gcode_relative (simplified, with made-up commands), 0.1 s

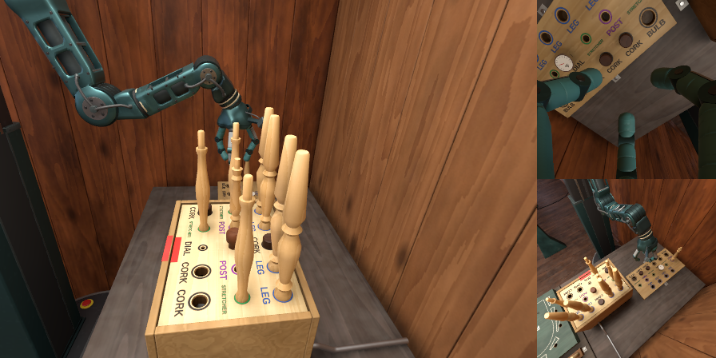R 520 23 254, 2 -2 -100, -95 -32 -2, 53, tips 0 -35 152, 30 17 152, -30 17 152. Base. Camera 486 -723 557, 16 88 -44, 99 -14 8

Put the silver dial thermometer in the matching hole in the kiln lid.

G91 G1 X9.3 Y19.9 Z-17.0 A0.0 B0.2 C2.9 S53.0
